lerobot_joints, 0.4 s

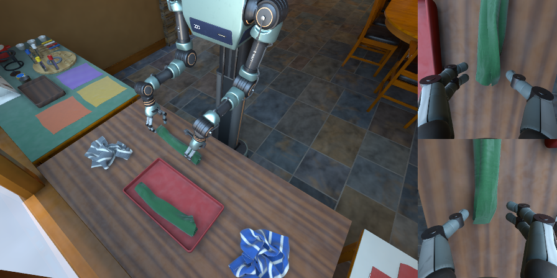R joints -1 -7 93 7 -89 0, 420 -138 847, 3 24 -97, 100 -1 3, 67, tips 0 -43 146, 12 41 147, -12 42 147. L joints 2 -7 89 7 -89 -1, 436 136 847, 4 -24 -97, -100 1 -4, 67, tips 0 43 146, 12 -42 147, -12 -42 147. Torso joints 867. Base. Camera 871 567 1724, -49 -38 -78, -61 79 0
{"right_j1.pos": -1.2, "right_j2.pos": -7.3, "right_j3.pos": 92.6, "right_j4.pos": 6.7, "right_j5.pos": -89.3, "right_j6.pos": 0.2, "right_grip.pos": 53, "right_thumb_x.pos": 0.0, "right_thumb_y.pos": -42.7, "right_thumb_z.pos": 145.6, "right_index_x.pos": 11.5, "right_index_y.pos": 41.3, "right_index_z.pos": 146.6, "right_middle_x.pos": -11.5, "right_middle_y.pos": 41.7, "right_middle_z.pos": 146.6, "left_j1.pos": 1.6, "left_j2.pos": -7.3, "left_j3.pos": 89.5, "left_j4.pos": 6.7, "left_j5.pos": -88.8, "left_j6.pos": -0.7, "left_grip.pos": 53, "left_thumb_x.pos": 0.0, "left_thumb_y.pos": 42.6, "left_thumb_z.pos": 145.5, "left_index_x.pos": 11.5, "left_index_y.pos": -41.7, "left_index_z.pos": 146.6, "left_middle_x.pos": -11.5, "left_middle_y.pos": -41.7, "left_middle_z.pos": 146.5, "t1.pos": 866.6, "forward.pos": 0.0, "left.pos": 0.0, "turn_left.pos": 0.0}

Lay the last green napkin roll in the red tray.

{"right_j1.pos": -1.1, "right_j2.pos": -6.8, "right_j3.pos": 87.5, "right_j4.pos": 7.3, "right_j5.pos": -84.3, "right_j6.pos": -0.4, "right_grip.pos": 52, "right_thumb_x.pos": 0.0, "right_thumb_y.pos": -41.7, "right_thumb_z.pos": 145.6, "right_index_x.pos": 11.5, "right_index_y.pos": 40.3, "right_index_z.pos": 146.6, "right_middle_x.pos": -11.5, "right_middle_y.pos": 40.7, "right_middle_z.pos": 146.7, "left_j1.pos": 2.4, "left_j2.pos": -6.7, "left_j3.pos": 83.6, "left_j4.pos": 7.3, "left_j5.pos": -83.7, "left_j6.pos": -1.2, "left_grip.pos": 52, "left_thumb_x.pos": 0.0, "left_thumb_y.pos": 41.6, "left_thumb_z.pos": 145.5, "left_index_x.pos": 11.5, "left_index_y.pos": -41.2, "left_index_z.pos": 146.6, "left_middle_x.pos": -11.5, "left_middle_y.pos": -40.7, "left_middle_z.pos": 146.5, "t1.pos": 866.7, "forward.pos": -0.1, "left.pos": -0.1, "turn_left.pos": 0.0}
